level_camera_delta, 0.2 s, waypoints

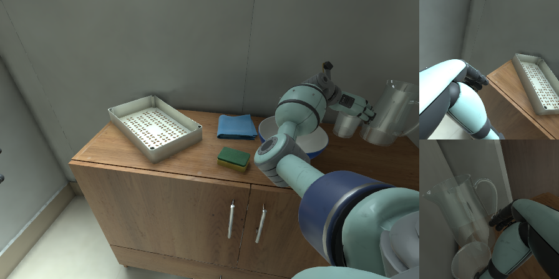R 503 368 679, 52 63 58, 75 -2 -66, 95, tips 15 -8 124, 21 102 125, 4 102 125, -12 102 122. L -369 260 276, 62 65 44, 69 -17 -70, 96, tips 15 12 123, 21 -106 124, 4 -106 125, -13 -107 122. Camera 495, 0 59 80, 100 -1 0

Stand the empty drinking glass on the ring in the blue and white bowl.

R502507504500499501499t500500500i500500500r500500500 L500500500
